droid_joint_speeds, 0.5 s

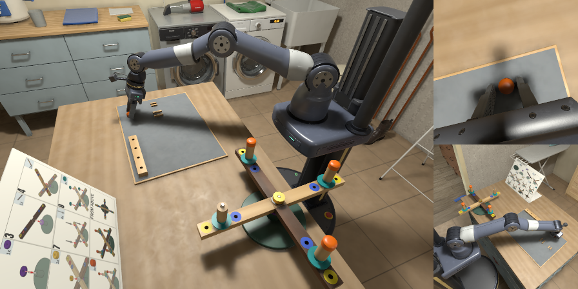R joints 27 80 23 13 60 -37, 740 -297 29, 35 4 -94, 9 -100 0, 41. Torso joints 533. Base. Camera 696 637 636, -26 -69 -67, -94 34 2

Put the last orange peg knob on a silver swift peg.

[0.00, 0.00, -0.01, 0.00, 0.00, 0.00, 1.00, 0.000, 0.000, 0.000, 0.000]
